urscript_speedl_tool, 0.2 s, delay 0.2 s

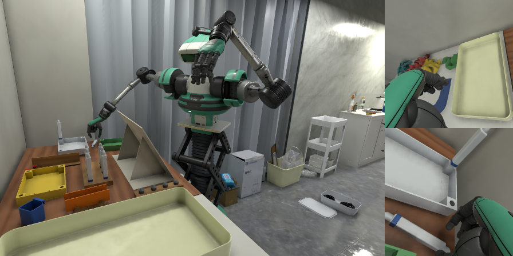R -634 428 1346, 0 100 3, -98 0 -21, 21, tips 15 22 124, 15 72 126, 6 44 74, -10 40 66, -22 39 59. L 38 18 706, -1 100 0, 49 1 87, 96, tips 15 12 123, 21 -106 124, 4 -106 125, -13 -107 122, -28 -104 102. Base. Camera 479, 1 25 97, 100 -4 0

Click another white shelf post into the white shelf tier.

speedl(in_tool([-0.007, 0.000, 0.000, 0.00, 0.60, 0.00]), a=5) # right
rq_move(200) # right
set_thumb([0.000, 0.000, 0.000]) # right
set_index([0.000, 0.000, 0.000]) # right
set_middle([0.000, 0.000, 0.000]) # right
set_ring([0.000, 0.000, 0.000]) # right
set_little([0.000, 0.000, 0.000]) # right
speedl(in_tool([0.000, 0.000, 0.000, 0.00, 0.00, 0.00]), a=5) # left
rq_move(0) # left
set_thumb([0.000, 0.000, 0.000]) # left
set_index([0.000, 0.000, 0.000]) # left
set_middle([0.000, 0.000, 0.000]) # left
set_ring([0.000, 0.000, 0.000]) # left
set_little([0.000, 0.000, 0.000]) # left
set_base([0.000, 0.000, 0.00])
